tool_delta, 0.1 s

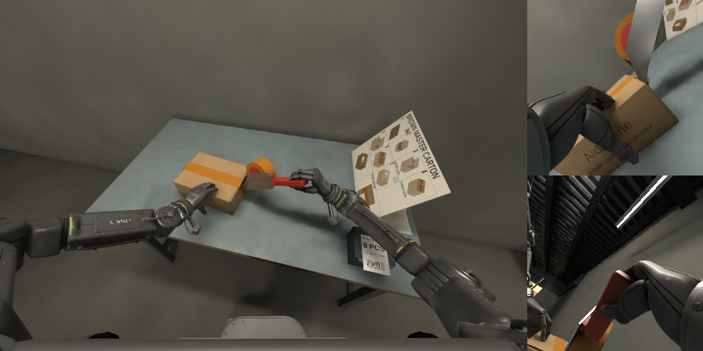R 90 478 382, -95 17 27, -14 -98 13, 18, tips 15 17 104, 19 50 104, 5 45 104, -8 36 47, -18 35 43. L -199 614 397, 18 90 41, -36 44 -82, 81, tips 13 10 103, 17 -86 105, 2 -88 105, -11 -90 102, -23 -88 85. Base. Head 0 50. Camera 706, 0 77 64, 100 0 0

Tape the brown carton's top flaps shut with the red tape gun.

R498519527509499501485t497545479i499485494m500496498r500500500l500500500 L502505506497501501489t500500500i501510502m503505502r500500500l500500500 B500500500
